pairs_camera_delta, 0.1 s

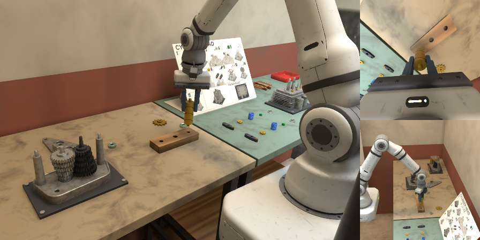R 32 -41 989, -6 91 42, -100 -2 -9, 30. Base. Camera 496, 6 -90 -42

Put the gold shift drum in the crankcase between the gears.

position x=-19 y=-1 z=-24 grip=-10
